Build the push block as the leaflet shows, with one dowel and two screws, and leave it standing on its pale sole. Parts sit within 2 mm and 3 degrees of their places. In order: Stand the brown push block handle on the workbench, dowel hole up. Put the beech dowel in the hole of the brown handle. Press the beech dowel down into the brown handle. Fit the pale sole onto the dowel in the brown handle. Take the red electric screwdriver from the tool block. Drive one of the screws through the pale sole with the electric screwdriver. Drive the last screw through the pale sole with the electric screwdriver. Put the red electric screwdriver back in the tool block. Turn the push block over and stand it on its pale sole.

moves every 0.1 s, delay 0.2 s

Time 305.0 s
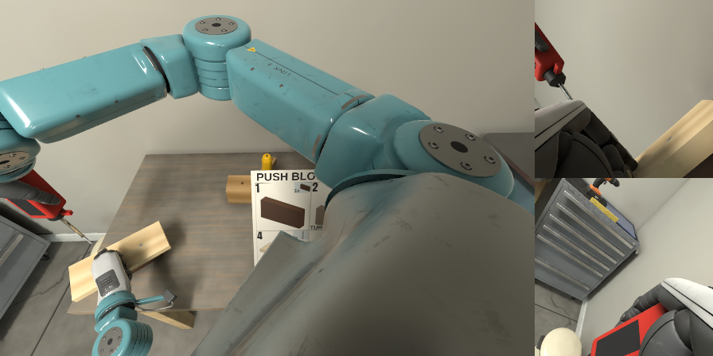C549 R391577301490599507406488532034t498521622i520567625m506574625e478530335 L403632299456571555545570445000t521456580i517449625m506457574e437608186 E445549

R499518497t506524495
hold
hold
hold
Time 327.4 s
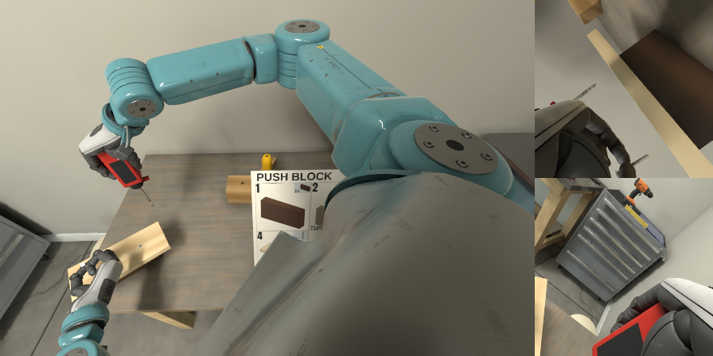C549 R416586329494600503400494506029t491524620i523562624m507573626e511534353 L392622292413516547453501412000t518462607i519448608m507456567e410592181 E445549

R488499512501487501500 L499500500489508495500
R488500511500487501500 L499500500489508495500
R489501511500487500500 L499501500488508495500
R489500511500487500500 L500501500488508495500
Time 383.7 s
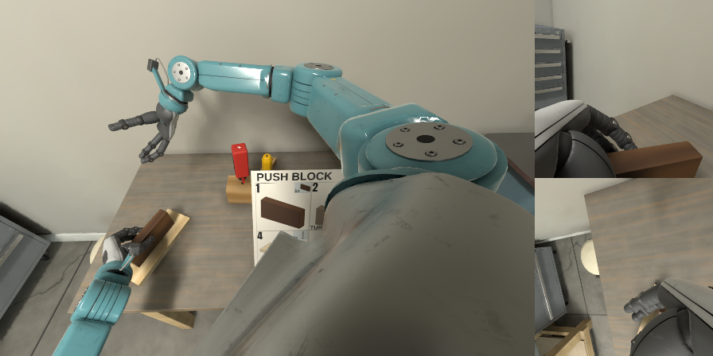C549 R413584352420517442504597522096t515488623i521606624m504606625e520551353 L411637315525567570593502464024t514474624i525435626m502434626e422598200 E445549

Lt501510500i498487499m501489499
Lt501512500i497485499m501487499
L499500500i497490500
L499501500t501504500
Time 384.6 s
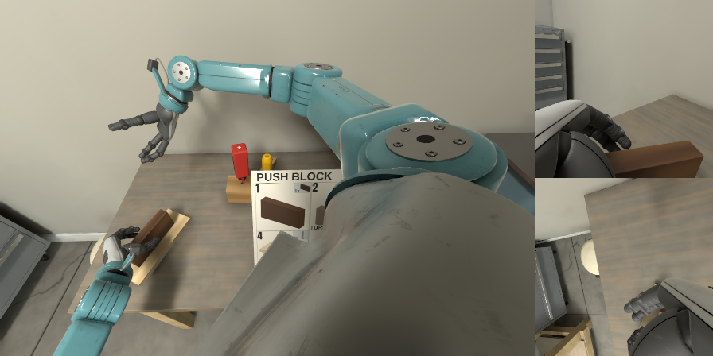C549 R412584352420517442504597522096t515488623i521606624m504606625e520551353 L411637315525567570593502464052t515487624i522419625m504420625e422598200 E445549

L496486487
L493478480e484494479
L492471478e480491477
L492466480e481489479
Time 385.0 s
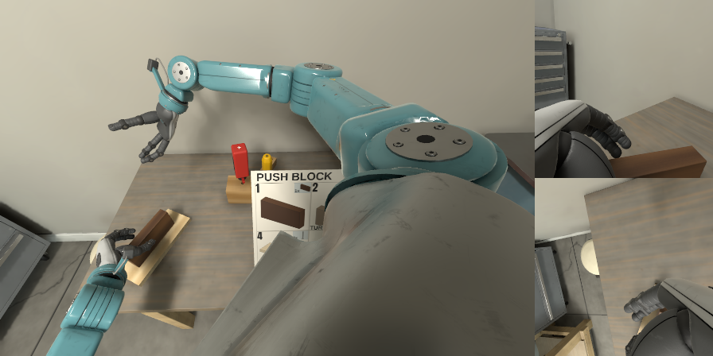C549 R412584352420516442504597522096t515488623i521606624m504606625e520551353 L410633312525567570593502464052t515487624i522419625m504420625e420598198 E445549

L494466483500500500500e484490484
L496472488e487491489
L497480492e490493493
L498490497
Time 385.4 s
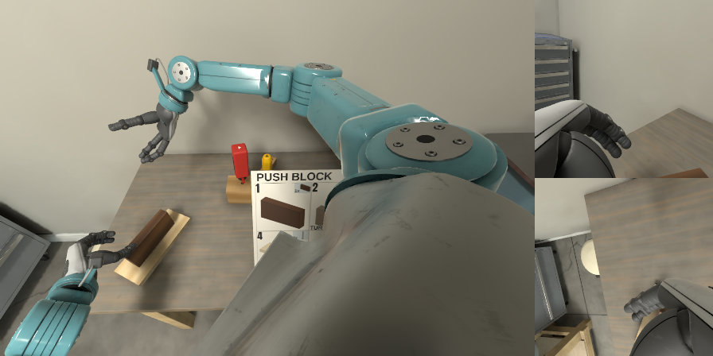C549 R412584352420516442504598522096t515488623i521606624m504606625e520551353 L407620304525567570593503464052t515487624i522419625m504420625e413594189 E445549

L499497499
hold
hold
hold
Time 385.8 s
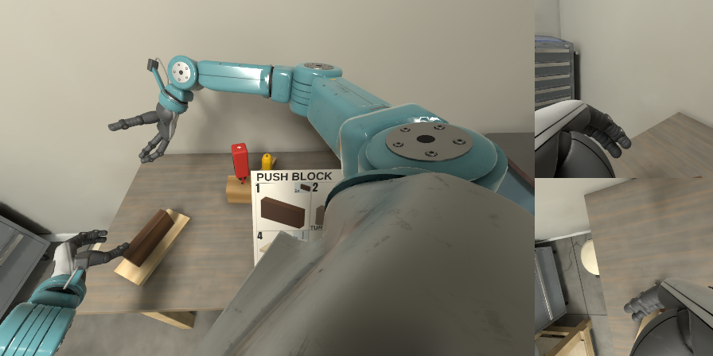C549 R413584352420517442504597522096t515488623i521606624m504606625e520551353 L406616302525567570593503464052t515487624i522419625m504420625e410592187 E445549

hold
hold
hold
hold
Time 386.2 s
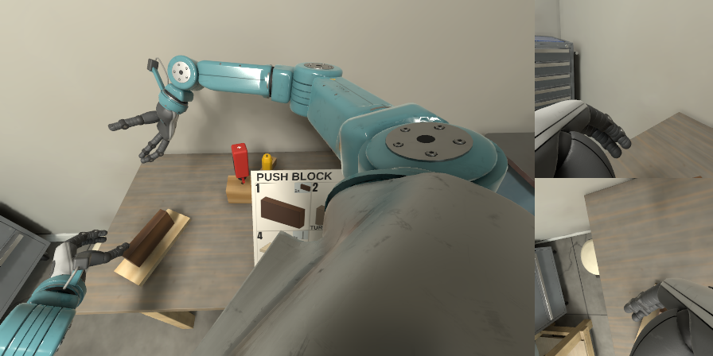C549 R413584352420517442504597522096t515488623i521606624m504606625e520551353 L406616302525567570593503464052t515487624i522419625m504420625e410592187 E445549

hold
hold
hold
hold
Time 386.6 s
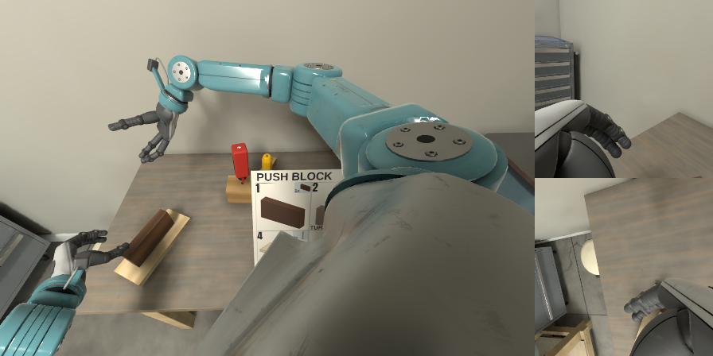C549 R413584352420517442504597522096t515488623i521606624m504606625e520551353 L406616302525567570593503464052t515487624i522419625m504420625e410592187 E445549

done
